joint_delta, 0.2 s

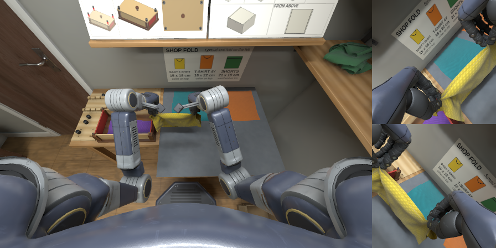R joints -25 20 -1 110 -5 -94 7, 459 -34 212, -1 0 -100, 96 29 -1, 0, tips 15 40 124, 22 51 126, 5 49 125, -13 47 122, -28 49 109. L joints -24 17 22 116 2 -96 -13, 458 141 213, 0 0 -100, -97 26 0, 0, tips 15 -33 124, 21 -47 124, 5 -44 124, -12 -47 122, -28 -49 109. Torso joints 660. Base. Head 0 60. Camera 100 0 724, 50 0 -87, 0 -100 0

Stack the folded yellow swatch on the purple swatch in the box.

R480519487476486503528501t505534481i497480490m500491495r500501500l500501500 L528506515496519494464500t504467484i498518491m500506496r500499500l500499500 B500500500
